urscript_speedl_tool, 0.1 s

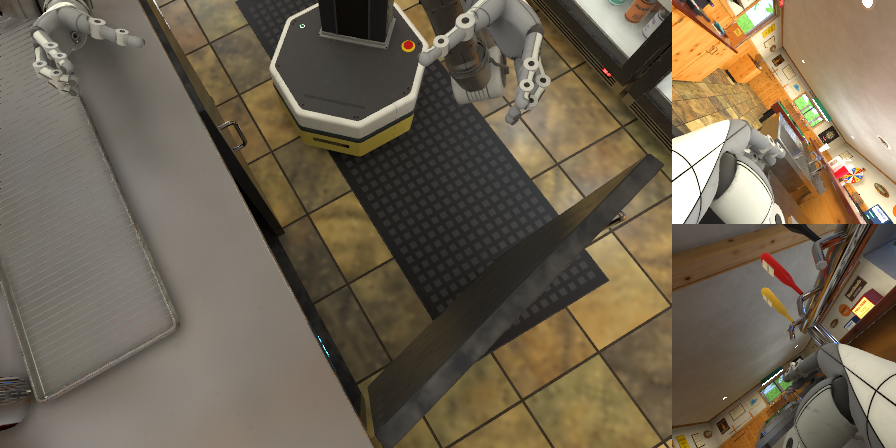R -364 489 409, 88 -2 -47, -44 -42 -80, 104, tips 9 -10 133, 25 112 135, 7 113 135, -11 113 131. L 135 429 305, -58 -2 -82, -82 -3 58, 104, tips 9 10 133, 25 -112 135, 7 -113 135, -11 -113 131. Camera 1511, -6 96 29, 100 6 0

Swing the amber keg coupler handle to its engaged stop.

speedl(in_tool([-0.006, 0.013, -0.007, 0.00, 0.00, 0.00]), a=5) # right
rq_move(0) # right
set_thumb([0.000, 0.000, 0.000]) # right
set_index([0.000, 0.000, 0.000]) # right
set_middle([0.000, 0.000, 0.000]) # right
set_ring([0.000, 0.000, 0.000]) # right
speedl(in_tool([-0.004, 0.009, 0.014, 0.00, 0.00, 0.00]), a=5) # left
rq_move(0) # left
set_thumb([0.000, 0.000, 0.000]) # left
set_index([0.000, 0.000, 0.000]) # left
set_middle([0.000, 0.000, 0.000]) # left
set_ring([0.000, 0.000, 0.000]) # left
